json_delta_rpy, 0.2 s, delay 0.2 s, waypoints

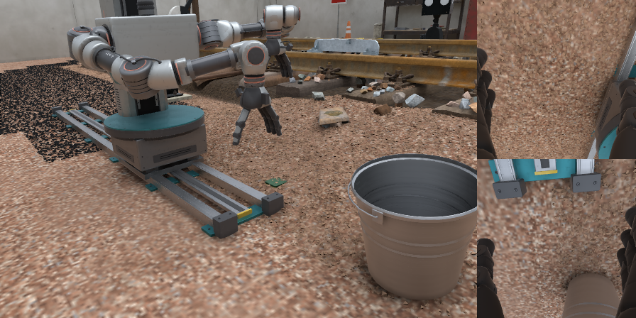R 670 26 302, 0 0 -100, 0 100 0, 126, tips 0 -75 145, 23 74 147, 0 74 147, -23 74 147. L 347 397 403, 0 0 -100, 0 -100 0, 126, tips 0 76 145, 23 -74 147, 0 -74 147, -23 -74 147. Base. Camera 1492 -643 630, -76 55 -36, 60 80 -5

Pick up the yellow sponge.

{"right": {"position": {"x": 0.0, "y": -0.2, "z": 0.1}}, "left": {"position": {"x": -0.1, "y": -0.3, "z": 0.4}}, "base": {"forward": 95.9, "left": -0.2, "turn_left": 0.0}}
